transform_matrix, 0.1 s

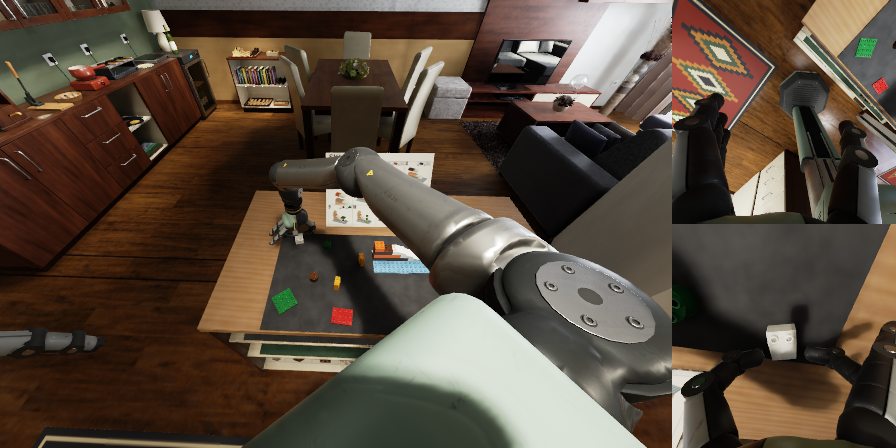R 673 -220 30, 0 1 -100, 34 94 1, 42, tips 0 -30 129, 23 102 129, 0 29 131, -23 102 129. L 351 251 417, 0 -1 -100, 0 -100 1, 126, tips 0 76 145, 23 -74 147, 0 -74 147, -23 -74 147. Base. Head -33 48. Camera 122 -42 723, 56 -36 -74, -54 -84 0
right matrix: -0.939 0.344 0.005 0.673 0.344 0.939 0.013 -0.220 0.000 0.014 -1.000 0.030; gripper: 0.042; thumb: 0.000 -0.030 0.129; index: 0.023 0.102 0.129; middle: 0.000 0.029 0.131; ring: -0.023 0.102 0.129
left matrix: 1.000 0.000 -0.002 0.351 0.000 -1.000 -0.006 0.251 -0.002 0.006 -1.000 0.417; gripper: 0.126; thumb: 0.000 0.076 0.145; index: 0.023 -0.074 0.147; middle: 0.000 -0.074 0.147; ring: -0.023 -0.074 0.147
base: 0.000 0.000 0.000
head: -0.570 0.834

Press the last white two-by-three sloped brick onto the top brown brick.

right matrix: -0.939 0.345 0.007 0.673 0.345 0.939 0.012 -0.221 -0.003 0.014 -1.000 0.024; gripper: 0.024; thumb: 0.000 -0.019 0.129; index: 0.023 0.103 0.129; middle: 0.000 0.020 0.131
left matrix: 1.000 0.000 -0.001 0.351 0.000 -1.000 -0.005 0.251 -0.001 0.005 -1.000 0.417
head: -0.569 0.834
